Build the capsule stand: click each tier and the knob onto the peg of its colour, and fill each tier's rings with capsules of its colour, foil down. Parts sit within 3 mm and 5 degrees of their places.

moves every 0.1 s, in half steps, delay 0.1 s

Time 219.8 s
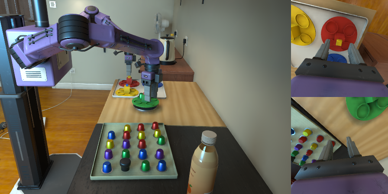C523 R507597474500600500555500583042e443520423 L471605602500600500499500600055e405514640

R532542355
R532544355
R531548358
R529550366
R524548385
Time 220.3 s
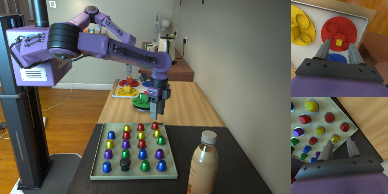C523 R513604447500600500555500583042e439526415 L471605602500600500499500600055e405514640

R519542412
R511530444
hold
hold
hold
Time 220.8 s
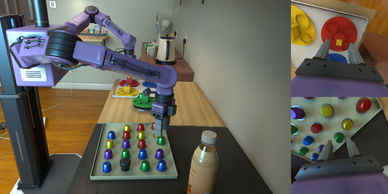C523 R516612431500600500555500583042e439531412 L471605602500600500499500600055e405514640

hold
R502516499
R500532500
R500544500
R500544500
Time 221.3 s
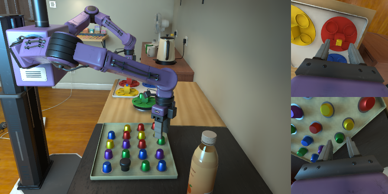C523 R516614430500600500555500583042e439532412 L471605602500600500499500600055e405514640

R500532500
hold
hold
hold
hold
R500500500500500500482
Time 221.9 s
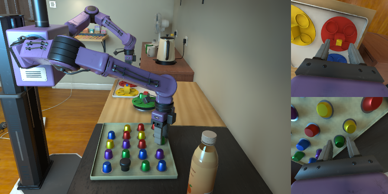C523 R516619430500600500555500583042e440534413 L471605602500600500499500600055e405514640

hold
hold
hold
R500486500
R500460500
R499430517500498500500
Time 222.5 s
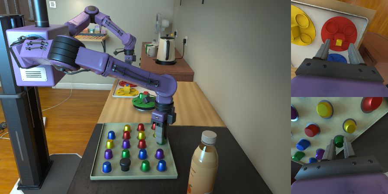C523 R516619430500600500555500583026e440534413 L471605602500600500499500600055e405514640

R496410547500494500500
R494406583500488500500
R492414615500480500500
R491428633501476502500
R490440643501470502500
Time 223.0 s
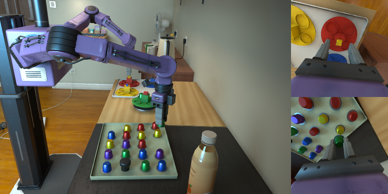C523 R516603442500600500550500587026e439527414 L471605602500600500499500600055e405514640

R489450649501468502500
R488458652500466500500
R489464653500466500500
R489470653500466500500
R489474656500466500500
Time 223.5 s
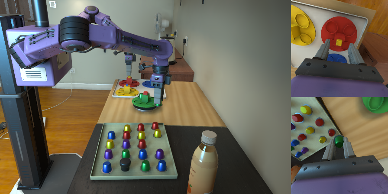C523 R514594469500600499531500595026e444521425 L471605602500600500499500600055e405514640

R489480656501466502500
R489488656502466499500
R490496658502466499500
R489510653502468499500
R489526649500468500500
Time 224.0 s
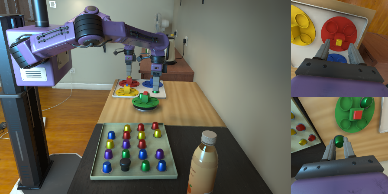C523 R512592498500600499509501600026e450520441 L471605602500600500499500600055e405514640

R490542627501472502500
R493554593500476500500
R496552556502484499500
R498536527
hold
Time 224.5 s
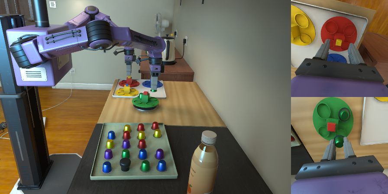C523 R511599518500600499493501600026e455526458 L471605602500600500499500600055e405514640

hold
hold
hold
hold
R502522499
R502544499
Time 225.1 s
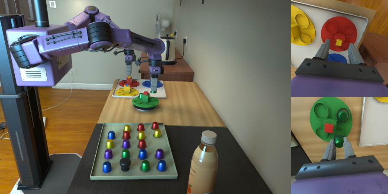C523 R510601519500600500492500600026e455527459 L471605602500600500499500600055e405514640

R500558500
R500556500
R500546500
R499534498
hold
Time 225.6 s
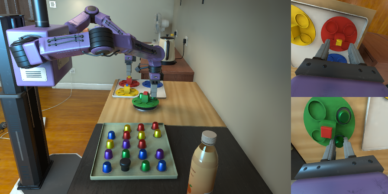C523 R511610519500600500492500600026e456531460 L471605602500600500499500600055e405514640

R500510500
hold
R500502500
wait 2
R500502500500500500516
hold
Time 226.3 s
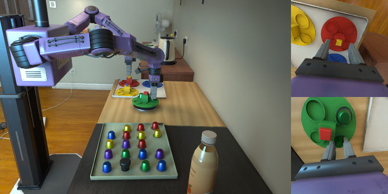C523 R511612519500600500492500600026e456533460 L471605602500600500499500600055e405514640

hold
hold
R499484498
R499458498
R496432481
R488416453
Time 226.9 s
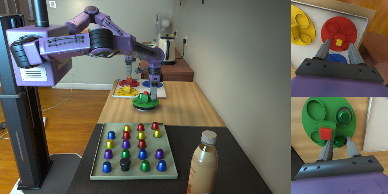C523 R511611519500600500492500600042e456532460 L471605602500600500499500600055e405514640

R478420417500506500500e476434417
R472436384501512502500
R467456363501518502500
R463474352501522502500
R461488349498524501500
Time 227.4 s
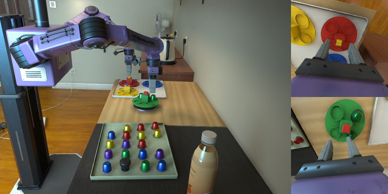C523 R507597505500600500497500600042e452522445 L471605602500600500499500600055e405514640

R461496346498526501500
R461502346498528501500
R461508346499530503500
R461512346499530503500
R462516348499530503500
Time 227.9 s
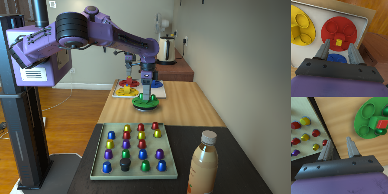C523 R501596477501600500513500599042e441519421 L471605602500600500499500600055e405514640

R462518348498530501500
R461522349500530500500
R461524349500528500500
R461528349500528500500
R462530348498528501500
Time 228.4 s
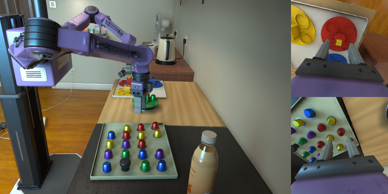C523 R494599449501600501532499595042e426523403 L471605602500600500499500600055e405514640

R461534349499528503500
R463538352498528501500
R463544357498526501500
R468548372498522501500
R473550397498518501500
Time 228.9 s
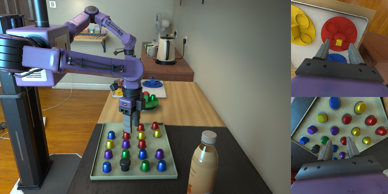C523 R487605421501600501548499588042e410533392 L471605602500600500499500600055e405514640

R483544429498512501500
R490530460
R495516480498504501500
hold
hold
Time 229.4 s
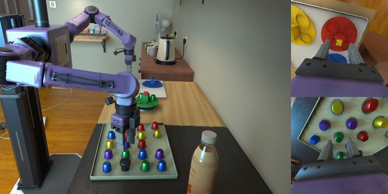C523 R484612407500600500555500584042e404539389 L471605602500600500499500600055e405514640

hold
R500516500
R500532500
R500544500
R499544498
